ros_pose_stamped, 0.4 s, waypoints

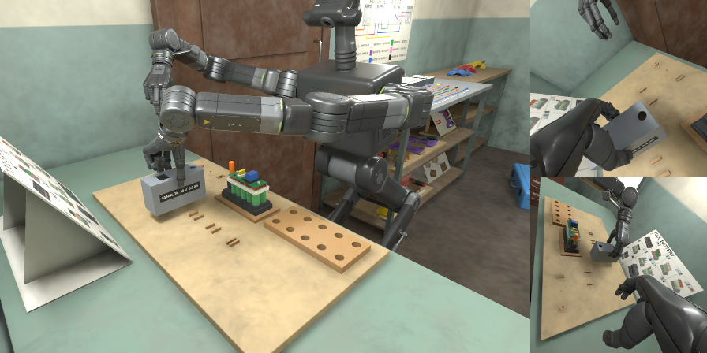R 486 -353 210, 0 0 -100, 71 71 0, 65, tips 15 7 124, 24 87 125, 6 87 126, -10 40 66, -21 39 60. L 622 -90 112, -1 0 -100, 0 100 0, 52, tips 15 -14 125, 23 -81 125, 6 -81 125, -10 -40 58, -21 -40 53. Base. Camera 952 608 468, -61 -67 -43, -74 68 -1
right_pose: {position: {x: 0.4856, y: -0.3527, z: 0.2101}, orientation: {x: -0.382, y: -0.924, z: -0.002, w: 0.002}}
right_gripper: {position: 0.0654}
right_thumb: {thumb_x: 0.0153, thumb_y: 0.0066, thumb_z: 0.1245}
right_index: {index_x: 0.0235, index_y: 0.0870, index_z: 0.1254}
right_middle: {middle_x: 0.0062, middle_y: 0.0869, middle_z: 0.1255}
right_ring: {ring_x: -0.0099, ring_y: 0.0402, ring_z: 0.0664}
right_little: {little_x: -0.0211, little_y: 0.0392, little_z: 0.0597}
left_pose: {position: {x: 0.6222, y: -0.0895, z: 0.1120}, orientation: {x: -0.001, y: -1.000, z: 0.002, w: 0.003}}
left_gripper: {position: 0.0519}
left_thumb: {thumb_x: 0.0154, thumb_y: -0.0138, thumb_z: 0.1247}
left_index: {index_x: 0.0233, index_y: -0.0807, index_z: 0.1254}
left_middle: {middle_x: 0.0057, middle_y: -0.0808, middle_z: 0.1251}
left_ring: {ring_x: -0.0096, ring_y: -0.0403, ring_z: 0.0580}
left_little: {little_x: -0.0213, little_y: -0.0401, little_z: 0.0526}
base: {forward: 0.0000, left: 0.0000, turn_left: 0.000}

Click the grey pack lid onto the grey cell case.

right_pose: {position: {x: 0.4851, y: -0.3528, z: 0.2103}, orientation: {x: -0.382, y: -0.924, z: -0.002, w: 0.001}}
right_thumb: {thumb_x: 0.0153, thumb_y: 0.0063, thumb_z: 0.1245}
right_index: {index_x: 0.0235, index_y: 0.0872, index_z: 0.1253}
right_middle: {middle_x: 0.0062, middle_y: 0.0870, middle_z: 0.1255}
right_ring: {ring_x: -0.0100, ring_y: 0.0400, ring_z: 0.0659}
right_little: {little_x: -0.0217, little_y: 0.0393, little_z: 0.0594}
left_pose: {position: {x: 0.6001, y: -0.0748, z: 0.1710}, orientation: {x: 0.080, y: -0.997, z: 0.001, w: 0.001}}
left_gripper: {position: 0.0371}
left_thumb: {thumb_x: 0.0181, thumb_y: -0.0466, thumb_z: 0.1165}
left_index: {index_x: 0.0219, index_y: -0.0640, index_z: 0.1226}
left_middle: {middle_x: 0.0060, middle_y: -0.0632, middle_z: 0.1203}
left_ring: {ring_x: -0.0106, ring_y: -0.0416, ring_z: 0.0568}
left_little: {little_x: -0.0210, little_y: -0.0406, little_z: 0.0517}
base: {forward: -0.0001, left: 0.0000, turn_left: 0.000}
